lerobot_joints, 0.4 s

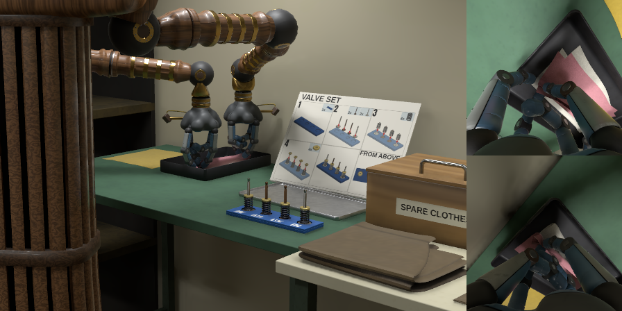R joints 54 92 -112 82 95 -69 -119, 746 -448 881, 0 0 -100, -82 57 0, 0, tips 0 35 115, 9 0 178, 0 -7 139, -10 1 178. L joints -17 78 -92 66 79 -83 -41, 579 -332 880, 0 0 -100, 57 82 0, 0, tips 0 9 178, 37 0 179, 0 -11 178, 26 0 114. Torso joints 336. Base. Camera -1744 -708 1377, 97 11 -20, 12 -99 0
{"right_j1.pos": 53.8, "right_j2.pos": 92.0, "right_j3.pos": -111.8, "right_j4.pos": 81.7, "right_j5.pos": 95.0, "right_j6.pos": -68.6, "right_j7.pos": -118.5, "right_grip.pos": 0, "right_thumb_x.pos": 0.0, "right_thumb_y.pos": 35.1, "right_thumb_z.pos": 114.7, "right_index_x.pos": 8.9, "right_index_y.pos": 0.5, "right_index_z.pos": 177.7, "right_middle_x.pos": -0.3, "right_middle_y.pos": -7.2, "right_middle_z.pos": 139.2, "right_ring_x.pos": -10.3, "right_ring_y.pos": 0.8, "right_ring_z.pos": 178.0, "left_j1.pos": -16.8, "left_j2.pos": 78.0, "left_j3.pos": -91.6, "left_j4.pos": 66.1, "left_j5.pos": 79.1, "left_j6.pos": -83.4, "left_j7.pos": -41.0, "left_grip.pos": 0, "left_thumb_x.pos": 0.0, "left_thumb_y.pos": 9.0, "left_thumb_z.pos": 178.2, "left_index_x.pos": 37.4, "left_index_y.pos": 0.0, "left_index_z.pos": 178.7, "left_middle_x.pos": -0.5, "left_middle_y.pos": -10.6, "left_middle_z.pos": 178.2, "left_ring_x.pos": 25.9, "left_ring_y.pos": -0.1, "left_ring_z.pos": 113.6, "t1.pos": 336.4, "forward.pos": 0.0, "left.pos": 0.0, "turn_left.pos": 0.0}

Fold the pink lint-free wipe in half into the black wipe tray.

{"right_j1.pos": 53.8, "right_j2.pos": 92.0, "right_j3.pos": -111.8, "right_j4.pos": 81.7, "right_j5.pos": 95.0, "right_j6.pos": -68.6, "right_j7.pos": -118.5, "right_grip.pos": 0, "right_thumb_x.pos": 0.0, "right_thumb_y.pos": 33.2, "right_thumb_z.pos": 119.0, "right_index_x.pos": 5.8, "right_index_y.pos": 0.2, "right_index_z.pos": 176.0, "right_middle_x.pos": -0.3, "right_middle_y.pos": -12.8, "right_middle_z.pos": 129.8, "right_ring_x.pos": -5.5, "right_ring_y.pos": 0.4, "right_ring_z.pos": 175.2, "left_j1.pos": -16.8, "left_j2.pos": 78.0, "left_j3.pos": -91.6, "left_j4.pos": 66.1, "left_j5.pos": 79.1, "left_j6.pos": -83.4, "left_j7.pos": -41.0, "left_grip.pos": 7, "left_thumb_x.pos": 0.0, "left_thumb_y.pos": 17.0, "left_thumb_z.pos": 179.2, "left_index_x.pos": 37.7, "left_index_y.pos": 0.0, "left_index_z.pos": 178.8, "left_middle_x.pos": -0.5, "left_middle_y.pos": -16.6, "left_middle_z.pos": 179.2, "left_ring_x.pos": 25.6, "left_ring_y.pos": -0.1, "left_ring_z.pos": 113.7, "t1.pos": 336.3, "forward.pos": 0.1, "left.pos": 0.1, "turn_left.pos": 0.0}
